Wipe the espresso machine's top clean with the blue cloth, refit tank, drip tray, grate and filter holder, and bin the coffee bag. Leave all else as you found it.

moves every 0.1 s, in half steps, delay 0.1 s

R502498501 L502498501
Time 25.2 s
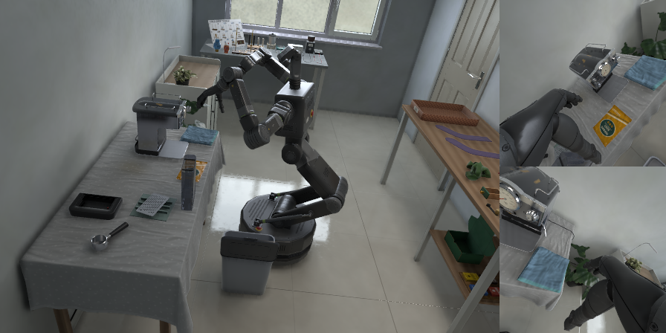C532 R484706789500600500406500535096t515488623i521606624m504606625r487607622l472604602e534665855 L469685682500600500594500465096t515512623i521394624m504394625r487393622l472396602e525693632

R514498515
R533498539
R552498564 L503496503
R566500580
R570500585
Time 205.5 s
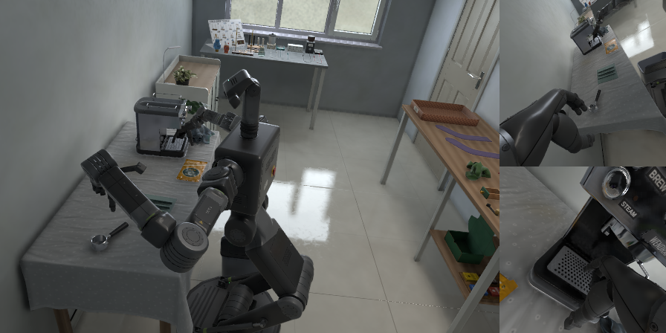C532 R425767734491600500400491499068t515488623i516599625m506543574r490540566l479539559e496703678 L411683481500600500530500405045t515483624i524424625m506423626r490460566l479461560e474666421

L499512502e502508501
Re515516505 L499512502e502508501
Ri500492502e514516507 L499512502e504508501
L499514502e502510501
Re513514506 L499514502e502510501
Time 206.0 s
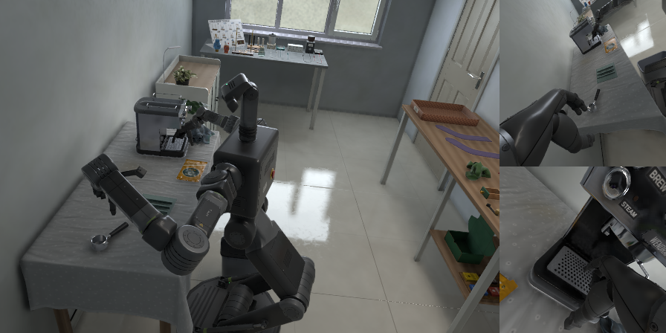C532 R425767734491600500400491499068t515488623i516599625m506543574r490540566l479539559e500707680 L411687481500600500530500405045t515483624i524424625m506423626r490460566l479461560e475668421

L499512502e502510501
Re513516506 L499514502e502510501
L499512502e504506501
L499512502e502510501
L499512502e502510501
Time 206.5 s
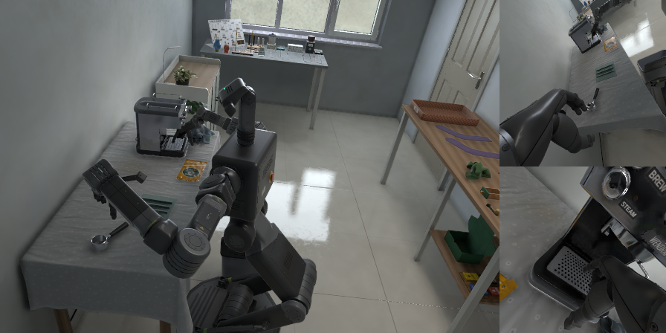C532 R425767734491600500400491499068t515488623i516598626m506543574r490540566l479539559e503711682 L411691481500600500530500405045t515483624i524424625m506423626r490460566l479461560e476671421

Ri499494501 L499512502e502510501
L499510502e504504501
L499508502e502508501
L499508502
Ri500494501e504506501 L499506502e502506501
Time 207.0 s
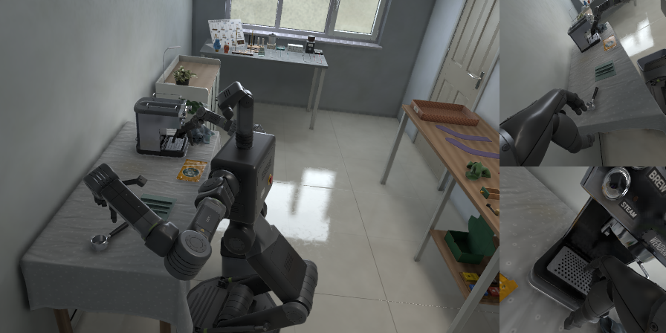C532 R425767734491600500400491499068t515488623i515599626m506543574r490540566l479539559e505713683 L411694481500600500530500405045t515483624i524424625m506423626r490460566l479461560e476673421

L499506502
Ri500495501 L499506502
Re502506501 Le502502501
hold
hold
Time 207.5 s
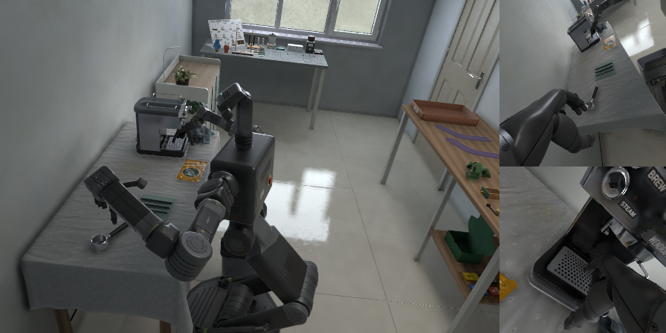C532 R425767735491600500400491499068t515488623i515599625m506543574r490540566l479539559e506715683 L411695481500600500530500405045t515483624i524424625m506423626r490460566l479461560e477673421

Ri501494501
L499500502
hold
Ri500493502
hold
R499508502
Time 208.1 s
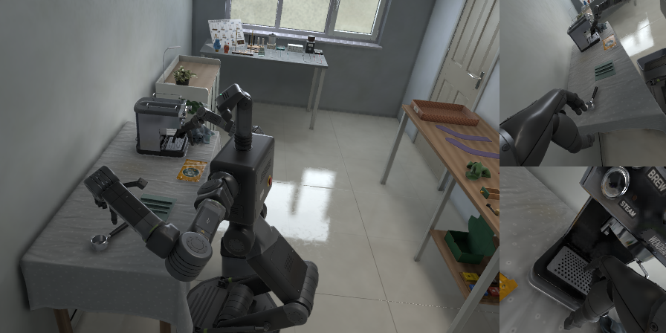C532 R425767735491600500400491499068t515488623i515598626m506543574r490540566l479539559e506714683 L411695481500600500530500405045t515483624i524424625m506423626r490460566l479461560e477673421

R492508504i501493501
R488508504i500494501
R485510506502500494500i500497500
R485510506i499500500
R485510506500500494500
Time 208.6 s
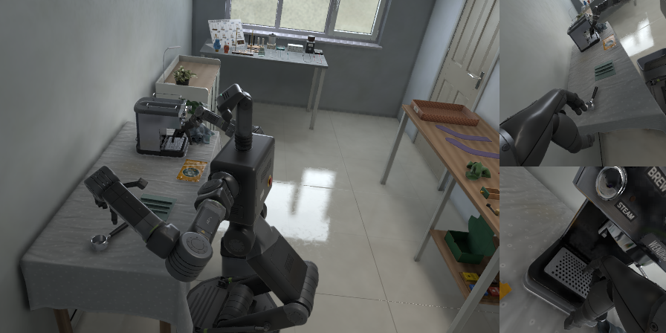C532 R422766736492600500400492499065t515488623i516593627m506543574r490540566l479539559e500713682 L411695481500600500530500405045t515483624i524424625m506423626r490460566l479461560e477673421

R490510505i499501500
R495508502i499501500
Ri499502499
R499508502i499502499
Ri499502499
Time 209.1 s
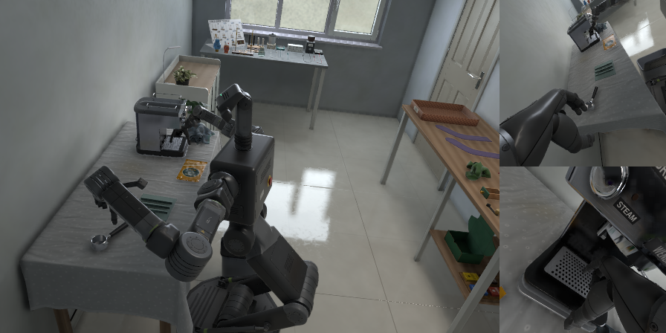C532 R420767736493600500400493498067t515488623i516596626m506543574r490540566l479539559e497712682 L411695481500600500530500405045t515483624i524424625m506423626r490460566l479461560e477673421

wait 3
Ri499500500
hold
Ri499499500
hold
R501504503
Ri500498501
hold
hold
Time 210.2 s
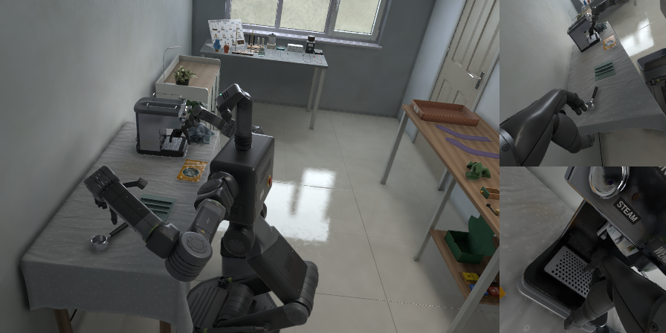C532 R420767736493600500400493498067t515488623i515597626m506543574r490540566l479539559e496712681 L411695481500600500530500405045t515483624i524424625m506423626r490460566l479461560e477673421

hold
hold
Ri500499500
Ri499500500
hold
Ri499501500
Ri500501499
Ri500502499
Ri500502499
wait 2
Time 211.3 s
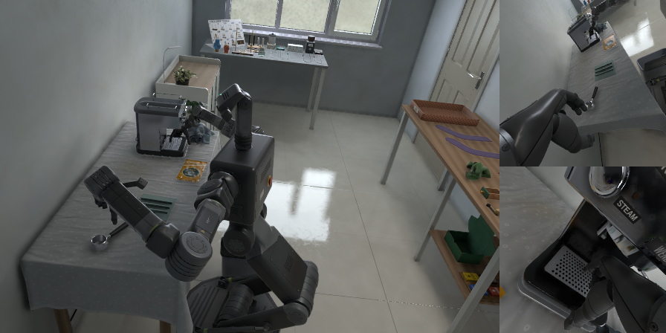C532 R420767736494600500400494498068t515488623i516599625m506543574r490540566l479539559e496712681 L411695481500600500530500405045t515483624i524424625m506423626r490460566l479461560e477673421

hold
Ri500499500
hold
hold
Ri499498501
Ri499497501
hold
Ri500497501
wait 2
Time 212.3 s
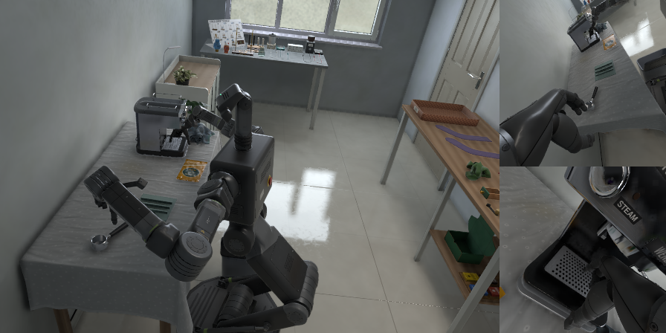C532 R420767736493600500400493498067t515488623i515597626m506543574r490540566l479539559e496712681 L411695481500600500530500405045t515483624i524424625m506423626r490460566l479461560e477673421

Ri500498500
Ri500499500
R502504501i500500499
hold
hold
Ri500499501
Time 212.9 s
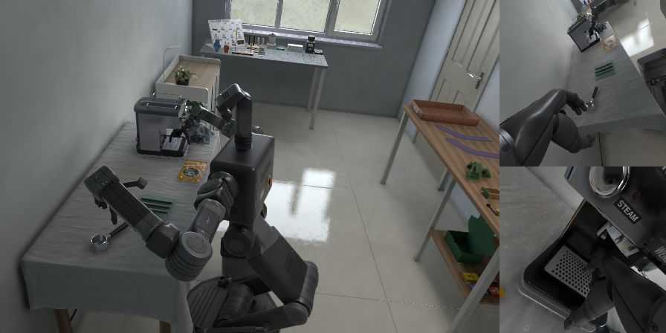C532 R420767736494600500400494499068t515488623i515598625m506543574r490540566l479539559e496712681 L411695481500600500530500405045t515483624i524424625m506423626r490460566l479461560e477673421

Ri500498501
Ri500497501
hold
hold
Ri500497501
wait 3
Ri500498500
Ri500499500
hold
Ri500499500
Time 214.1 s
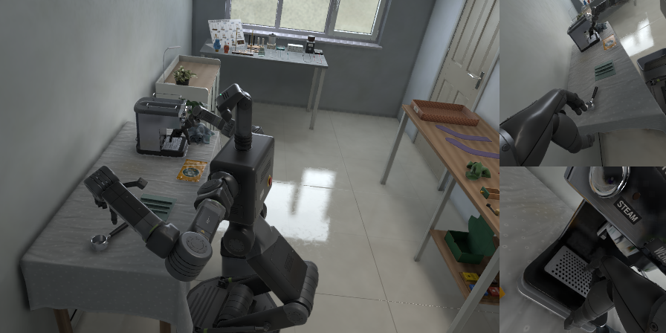C532 R420767736494600500400494499068t515488623i515598625m506543574r490540566l479539559e496712681 L411695481500600500530500405045t515483624i524424625m506423626r490460566l479461560e477673421

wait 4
R504486499i500498501
R515474501i500497501
R544472502i500502500
R572474499i500508498
R587470494500498500500i500508498
